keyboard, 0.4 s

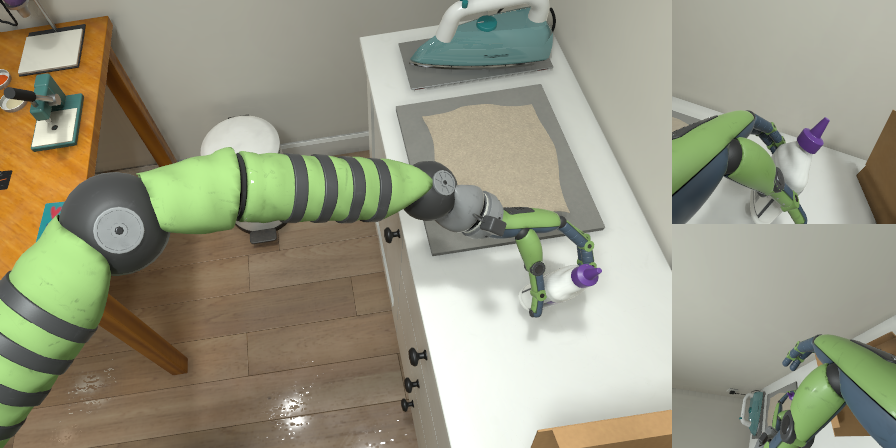R 213 410 28, -16 16 97, 94 34 10, 118, tips 15 -28 141, 23 110 144, 6 110 144. L 262 713 282, 41 68 -60, -84 4 -54, 70, tips 14 5 146, 23 -79 144, 6 -81 144. Camera 825, -7 87 49, 100 8 0

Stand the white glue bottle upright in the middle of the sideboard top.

L> d15 f15 s3 k9 q3 l6 x15
